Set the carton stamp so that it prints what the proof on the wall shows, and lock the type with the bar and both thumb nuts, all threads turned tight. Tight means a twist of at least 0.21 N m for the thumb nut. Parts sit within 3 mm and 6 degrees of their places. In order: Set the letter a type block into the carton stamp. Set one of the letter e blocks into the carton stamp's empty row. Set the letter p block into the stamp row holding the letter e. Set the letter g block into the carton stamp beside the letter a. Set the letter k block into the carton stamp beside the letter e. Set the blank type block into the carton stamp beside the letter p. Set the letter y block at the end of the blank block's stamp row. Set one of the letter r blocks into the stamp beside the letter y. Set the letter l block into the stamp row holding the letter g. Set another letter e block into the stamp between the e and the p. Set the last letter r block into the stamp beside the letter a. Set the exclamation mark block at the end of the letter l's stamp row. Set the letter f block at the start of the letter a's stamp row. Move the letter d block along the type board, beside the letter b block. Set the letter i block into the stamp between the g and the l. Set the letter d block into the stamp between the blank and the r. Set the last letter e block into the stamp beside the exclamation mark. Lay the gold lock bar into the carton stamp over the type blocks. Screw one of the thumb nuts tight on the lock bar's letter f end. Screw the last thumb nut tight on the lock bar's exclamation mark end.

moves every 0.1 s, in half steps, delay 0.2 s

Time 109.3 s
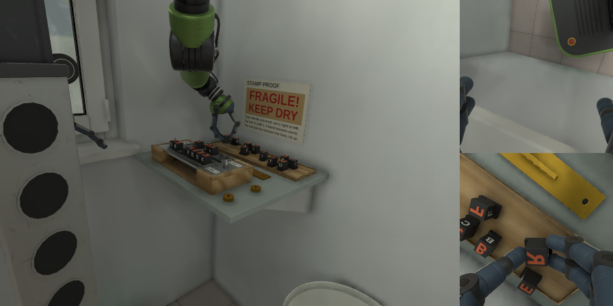C518 R498565494518598497403518513020t500482645i512519647m488518646e477491415 L394565428524594525434534433126t500575645i512426647m488426647e333478369

hold
hold
hold
R501500497t500503499m500497499
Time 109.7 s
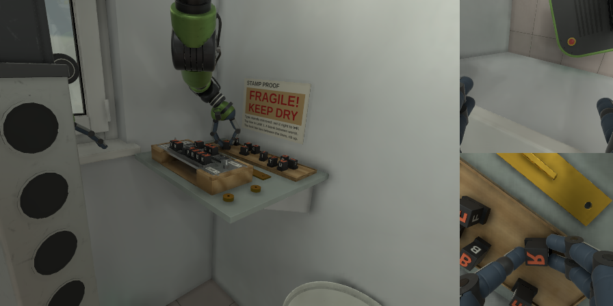C518 R498568494515599497402515512020t500482645i512519647m488518646e478491415 L394565428524594525434534433126t500575645i512426647m488426647e333478369

Rt500501500i500499500m500499500
Rt500499500i500501500m500501500
R501492497502500499500t500498500i500502500m500502500
R501474497504498499500t500497500i500504500m500504500
R501454497510500500500t500496500i500505500m500505500
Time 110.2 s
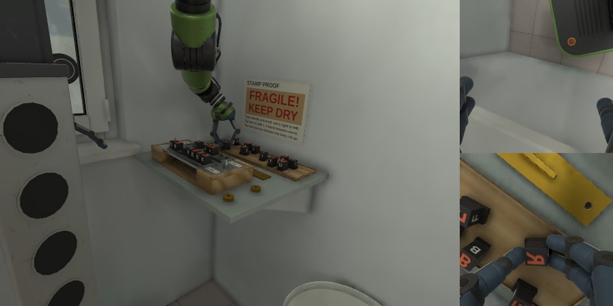C518 R498568494515599497402515512022t500480645i512520647m488519647e478491415 L394565428524594525434534433126t500575645i512426647m488426647e333478369

R502440496518518502500t500489500i500510500m500510500
R501440494525542505500m500509500
R501458494529566511500
R502480496530582519500
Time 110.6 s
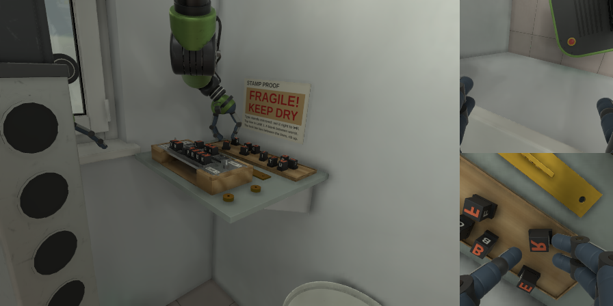C518 R498560494514599505403513523039t500471645i512528647m488528647e478494410 L394565428524594525434534433126t500575645i512426647m488426647e333478369

R501496494530588523500
R497500492531590527500
R494500487531588532500
R489500483531588535500
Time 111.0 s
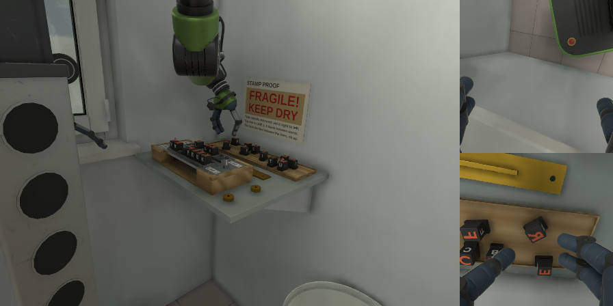C518 R498557494508598518427493568045t500469645i512531647m488531647e481494409 L394565428524594525434534433126t500575645i512426647m488426647e333478369

R488502482531590535500
R486500483527592533500
R487502485520596533500
R487500485512596533500
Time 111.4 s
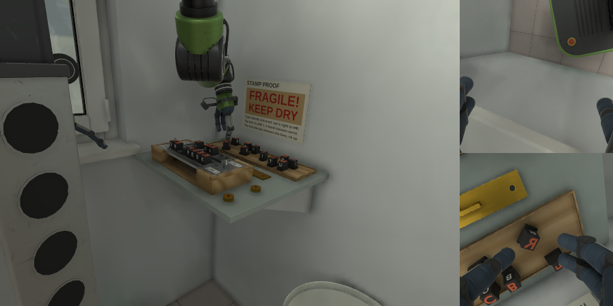C518 R496558492502594534476468591045t500469645i512531647m488531647e483497403 L394565427524594525434534433126t500575645i512426647m488426647e333478369

R488500486505596533500
R489500488498594533500
R492500491491592533500
R495500496486588533500
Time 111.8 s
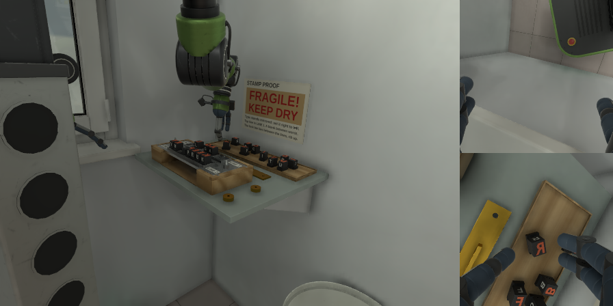C518 R493558490505593536536464586045t500468645i512531647m488531647e485498399 L394565428524594525434534433126t500575645i512426647m488426647e333478369

R500500500485588532500
R506500505483588528500
R510502508481588522500
R513500513479588519500
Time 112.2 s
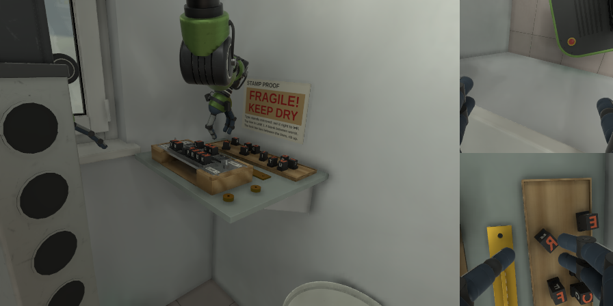C518 R493558489504597525581482556045t500468645i512531647m488531647e487497401 L394565428524594525434534433126t500575645i512426647m488426647e333478369

R516500513478586515500
R517500515478584510500
R518500516478570507500
R520498518481554503500
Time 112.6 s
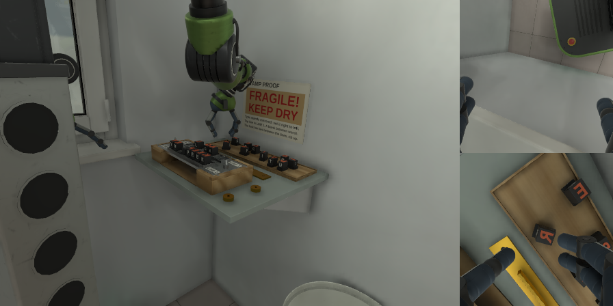C518 R496558492504599510599495509045t500468645i512531647m488531647e490496404 L394565428524594525434534433126t500575645i512426647m488426647e333478369

R515498512487532502500
hold
hold
hold
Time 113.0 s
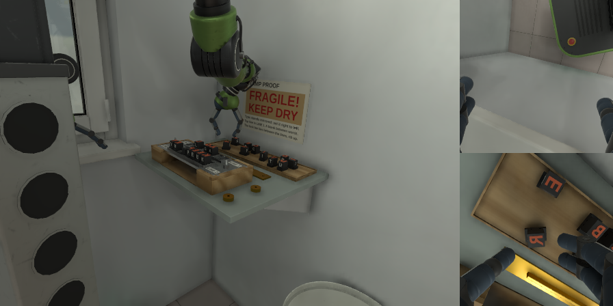C518 R498559494504600499599496485045t500468645i512531647m488531647e491493409 L394565428524594525434534433126t500575645i512426647m488426647e333478369

R501516497502502499500t500504500i500496500m500496500
R501536497i500495500m500495500
R499550498500502500500t500504500i500495500m500495500
R499548498500502500500t500504500i500495500m500495500
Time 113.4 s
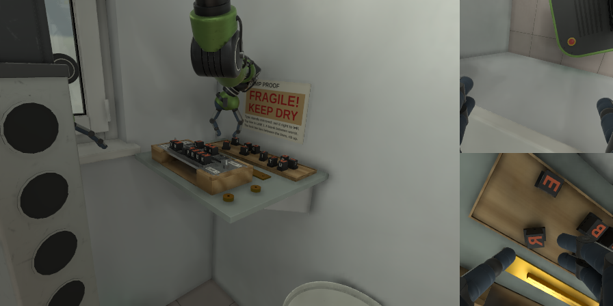C518 R498561494504600499599496484040t500471645i512528647m488528647e492493409 L394565427524594525434534433126t500575645i512426647m488426647e333478369

R499532498t500504500i500495500m500495500
Rt500504500i500495500m500495500
Rt500504500i500495500m500495500
Rt500504500i500495500m500495500
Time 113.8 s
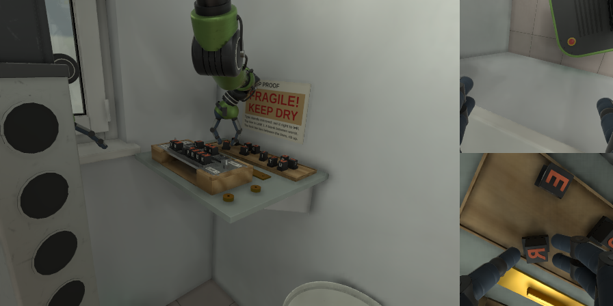C518 R498568494504600499598496483030t500475645i512523647m488523647e492493410 L394565428524594525434534433126t500575645i512426647m488426647e333478369

Rt500504500i500495500m500495500
Rt500504500i500495500m500495500
R502498499t500504500i500495500m500495500
R502492499t500501500i500499500m500499500
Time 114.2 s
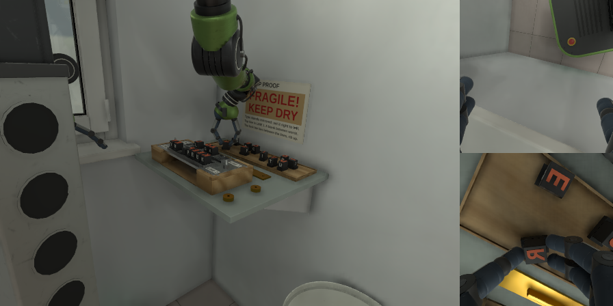C518 R498568494504600499598496483020t500480645i512517647m488517647e492493410 L394565428524594525434534433126t500575645i512426647m488426647e333478369

R501470497507502500500t500503499i500497499m500497499
R499444496515502497500t500504498
R498410489522494497500t500505498i500496498m500496498
R497392481525480495500
R498406468527452489500i500496499
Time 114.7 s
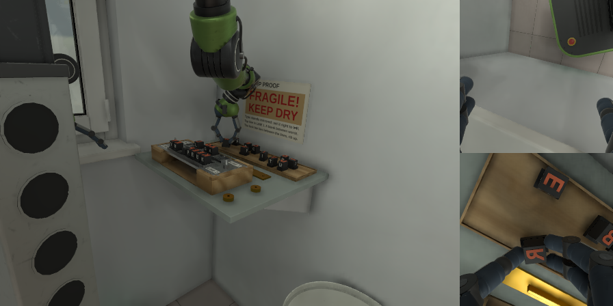C518 R498564494504600503598496482020t500480645i512517647m488517647e491494407 L394565428524594525434534433126t500575645i512426647m488426647e333478369

R496440455525426480500m500496499
R494472448525410473500
R493490447523406470500
R493496447521406464500
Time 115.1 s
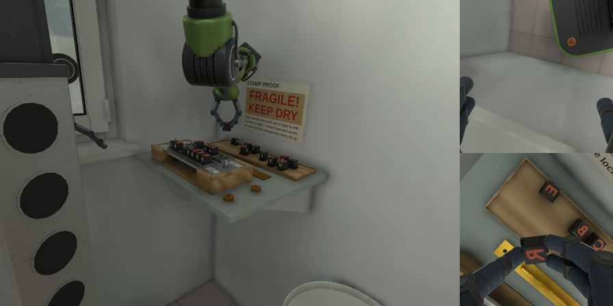C518 R498547489508597523599489511019t500480645i512517647m488517646e488499394 L394565427524594525434534433126t500575645i512426647m488426647e333478369

R493500444521408459500
R493500444520408455500
R493500444517410454500
R495498450512408453500
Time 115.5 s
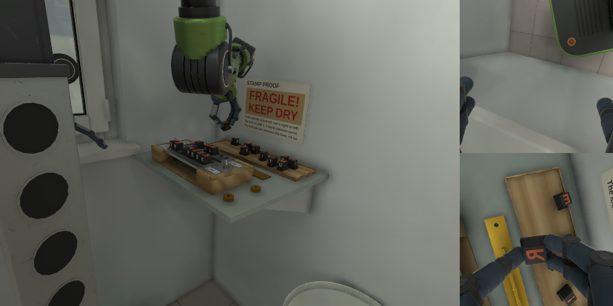C518 R497546480511590542573464558019t500480645i512516647m488517647e484502382 L394565428524594525434534433126t500575645i512426647m488426647e333478369

R495498457505406453500
R496500462496404452500
R496500462490404453500
R497498461482406456500
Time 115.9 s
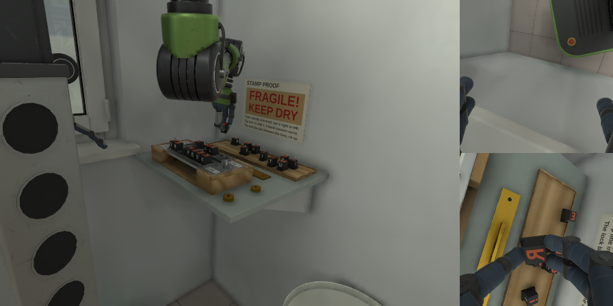C518 R496546472508584553519446582019t500480645i512516647m488517647e481503372 L394565427524594525434534433126t500575645i512426647m488426647e333478369

R497498461479408459500
R496498459473412460500
R496498455473414463500
R496498455470414467500
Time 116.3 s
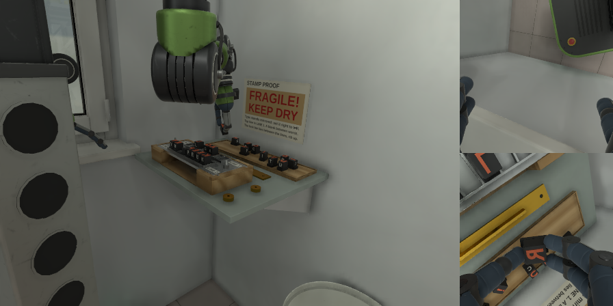C518 R495546466501588548458457580019t500480645i512516647m488517647e481503368 L394565427524594525434534433126t500575645i512426647m488426647e333478369

R495498453471414471500
R495498453470412474500
R495498453471412479500
R495498453472412483500
